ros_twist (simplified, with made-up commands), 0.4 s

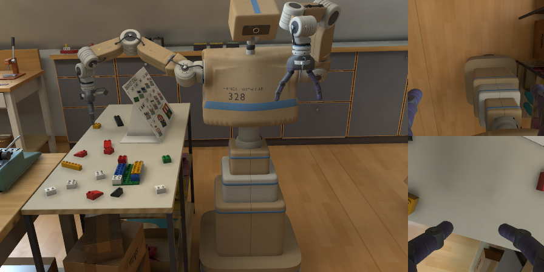R -2 -734 88, 1 0 -100, 96 27 1, 54, tips 0 -36 146, 0 35 146. L 388 129 292, 0 0 -100, 0 -100 0, 126, tips 0 75 146, 0 -74 147. Base. Camera 1656 -171 666, -93 -2 -38, -1 100 -3

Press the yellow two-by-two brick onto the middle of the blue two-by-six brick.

right_twist: {linear: {x: -0.234, y: -0.051, z: -0.066}, angular: {x: 0.02, y: 0.00, z: -0.81}}
right_gripper: {position: 0.054}
right_thumb: {thumb_x: 0.000, thumb_y: 0.000, thumb_z: 0.000}
right_index: {index_x: 0.000, index_y: 0.000, index_z: 0.000}
left_twist: {linear: {x: -0.001, y: 0.000, z: 0.000}, angular: {x: 0.00, y: 0.00, z: 0.00}}
left_gripper: {position: 0.126}
left_thumb: {thumb_x: 0.000, thumb_y: 0.000, thumb_z: 0.000}
left_index: {index_x: 0.000, index_y: 0.000, index_z: 0.000}
cmd_vel: {linear: {x: 0.000, y: 0.000}, angular: {z: 0.000}}
